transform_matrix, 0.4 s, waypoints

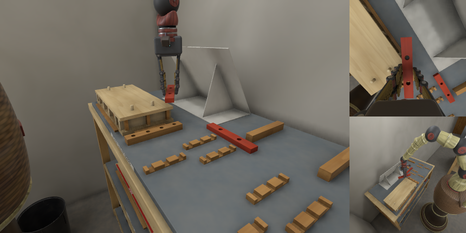R 650 -66 147, 0 0 -100, 70 -71 0, 29. Base. Camera 184 -571 321, 64 67 -38, 71 -70 -3
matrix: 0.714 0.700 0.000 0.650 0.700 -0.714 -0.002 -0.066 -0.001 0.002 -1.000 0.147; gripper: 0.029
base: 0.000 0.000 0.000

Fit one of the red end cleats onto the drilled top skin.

matrix: 0.948 0.319 -0.006 0.607 0.319 -0.948 0.005 -0.042 -0.004 -0.007 -1.000 0.147; gripper: 0.000
